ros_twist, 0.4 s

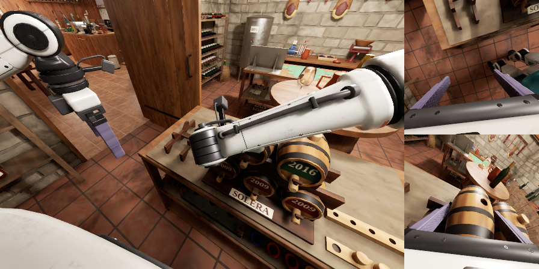R 517 -22 259, 81 -37 -46, -19 -90 40, 128. L 320 390 269, 0 0 -100, -34 -94 0, 128. Base. Head 20 42. Camera 149 28 555, 70 25 -67, 34 -94 0

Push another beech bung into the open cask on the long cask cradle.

right_twist: {linear: {x: -0.008, y: 0.070, z: 0.157}, angular: {x: 0.00, y: 0.00, z: 0.00}}
right_gripper: {position: 0.128}
left_twist: {linear: {x: 0.000, y: 0.000, z: 0.000}, angular: {x: 0.00, y: 0.00, z: 0.00}}
left_gripper: {position: 0.128}
cmd_vel: {linear: {x: 0.000, y: 0.000}, angular: {z: 0.000}}
head: {pan: 0.00, tilt: 0.00}
